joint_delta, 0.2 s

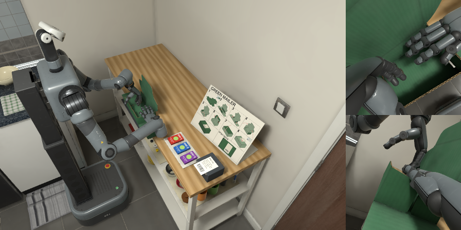R joints 6 28 -12 92 99 -76 -70, 458 -108 863, -11 57 -81, 21 81 54, 27, tips 56 104 74, 33 143 97, 6 153 102, -22 145 96. L joints 20 15 -44 117 18 -112 58, 419 19 950, -44 -2 -90, -90 -3 44, 77, tips 16 1 124, 28 -93 125, 6 -93 124, -17 -93 121. Torso joints 745. Base. Camera 48 -1223 2113, 34 62 -71, 87 -49 0

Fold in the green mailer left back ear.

R496494493484492502484504t506497500i500501499m500500501r500497504 L485542525545524533434505t500503500i500496500m500496500r500496500 T499 B500500500
